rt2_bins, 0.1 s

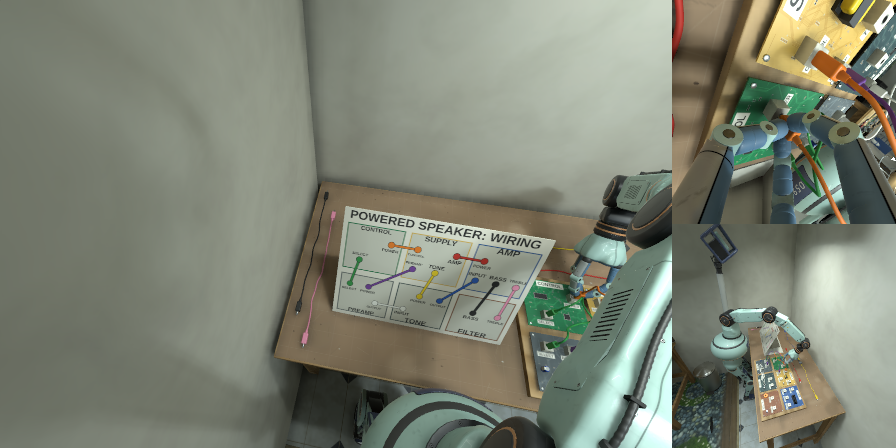R 395 -328 63, -62 4 -78, -78 0 62, 3, tips 0 -4 143, 11 5 145, -11 4 146. Base. Camera 36 224 754, 53 11 -84, 20 -98 0

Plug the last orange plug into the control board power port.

0 128 128 127 128 128 128 234 128 128 128 128 128 128 129 128 128 128 128 128
